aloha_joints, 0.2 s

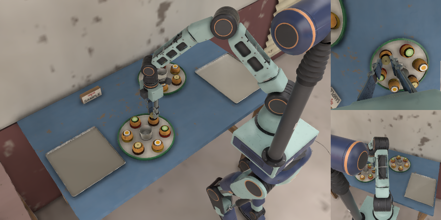R joints -22 41 17 96 -15 46 136, 464 294 84, -1 0 -100, -100 1 1, 29. Torso joints 379. Base. Camera -358 866 1217, 52 -41 -75, -63 -78 -1
[-0.382, 0.713, 0.292, 1.670, -0.265, 0.804, 2.370, 0.21, 0.379, 0.000, 0.000, 0.000]

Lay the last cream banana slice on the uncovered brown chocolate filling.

[-0.380, 0.716, 0.292, 1.672, -0.265, 0.798, 2.368, 0.21, 0.379, 0.000, 0.000, 0.000]
